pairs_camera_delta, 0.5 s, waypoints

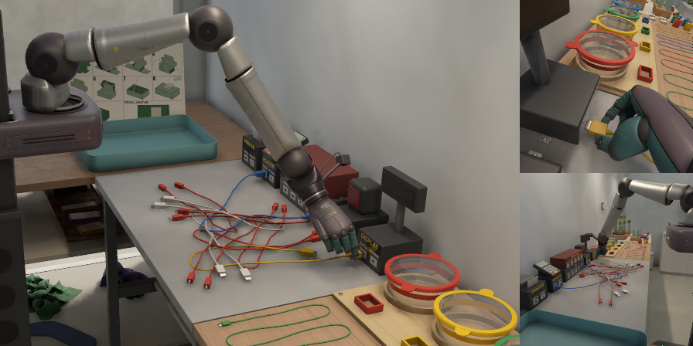R 205 177 1696, 35 81 47, 35 35 -87, 8, tips 14 31 124, 15 62 126, 7 45 63, -10 43 56, -22 42 51. Base. Camera 799, 4 -93 -36

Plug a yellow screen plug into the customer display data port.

position x=+6 y=-3 z=+3 rotation rx=+1.1 ry=+2.3 rz=+4.4 grip=-8 thumb thumb_x=+6 thumb_y=+34 thumb_z=-16 index index_x=+7 index_y=-34 index_z=-18 middle middle_x=+0 middle_y=+0 middle_z=+0 ring ring_x=+0 ring_y=+0 ring_z=+0 little little_x=+0 little_y=+0 little_z=+0 | base forward=+1 left=+0 turn_left=+0.0
